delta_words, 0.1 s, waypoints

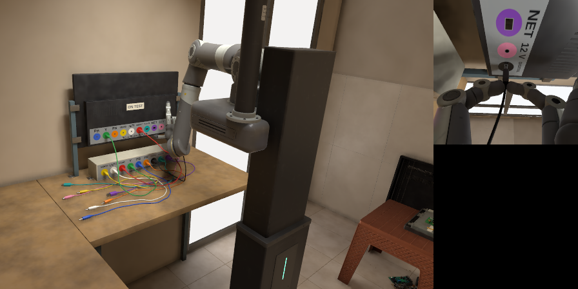R -180 493 1617, -21 0 98, 0 -100 0, 3, tips 0 -14 159, 30 124 157, 0 12 162, -30 124 157. Base. Camera 675, 3 33 94, 100 -8 0

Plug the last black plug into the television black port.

R left 1 away 1 tipaway 0 close 3t500523483i500502498m500465472r500500500
